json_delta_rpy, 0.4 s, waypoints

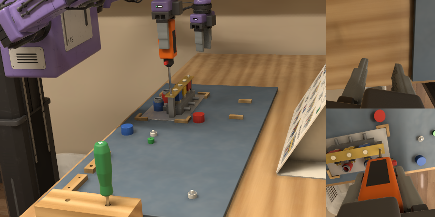R 412 -29 239, 0 -1 -100, -5 -100 1, 46. L 428 384 128, 0 0 -100, -34 -94 0, 40. Base. Camera 807 -1419 558, -27 90 -34, 96 27 -7

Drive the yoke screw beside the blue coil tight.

{"right": {"position": {"x": 0.5, "y": 0.3, "z": -6.1}, "rotation": {"roll": 0.3, "pitch": 0.4, "yaw": -0.1}, "grip": 0.38}, "left": {"position": {"x": 0.9, "y": 0.0, "z": -0.4}, "rotation": {"roll": 0.0, "pitch": 0.1, "yaw": 0.0}}, "base": {"forward": -0.1, "left": 0.1, "turn_left": 0.0}}
